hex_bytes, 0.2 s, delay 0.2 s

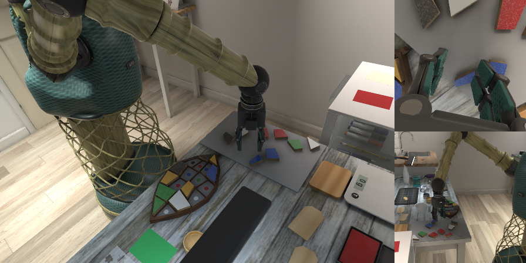R 115 605 624, -1 100 -1, 99 1 -16, 52. Camera 668, -6 65 75, 100 10 0

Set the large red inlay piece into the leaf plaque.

9989D681C8017F27CE8A3
